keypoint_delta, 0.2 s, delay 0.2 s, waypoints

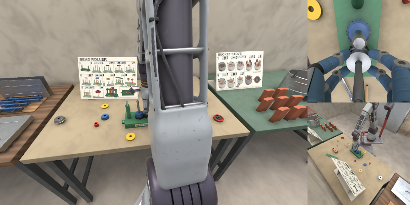R -31 438 527, 1 100 0, -14 0 99, 31, tips 20 -22 146, 18 25 147, -18 25 147, -18 -25 147. Head -56 37. Camera 530, 0 60 80, 100 0 0

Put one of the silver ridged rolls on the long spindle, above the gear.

R500506500498500515502500485t499516495i500472490m500477492r500529490 E501500
